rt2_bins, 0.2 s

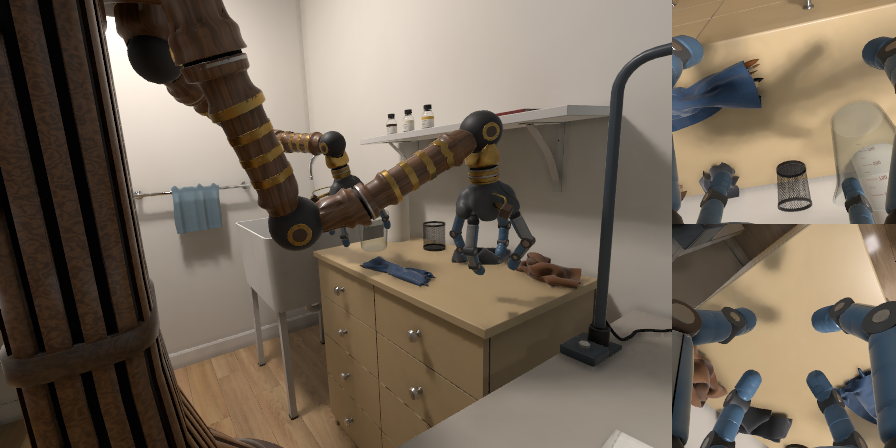R 656 -308 255, 17 3 -98, -18 98 0, 77, tips 0 -48 179, 48 0 179, 0 48 179, -48 0 179. L 603 148 274, 27 1 -96, -53 84 -14, 183, tips 0 100 179, 102 0 179, 0 -102 179, -112 0 176. Base. Camera 0 -781 494, 48 86 -18, 86 -50 -7

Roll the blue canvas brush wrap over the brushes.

0 128 134 127 128 128 133 182 128 133 128 122 128 128 128 123 128 134 128 128 129 127 127 130 127 119 36 128 125 128 123 128 128 128 133 128 132 128 128 128 128 128
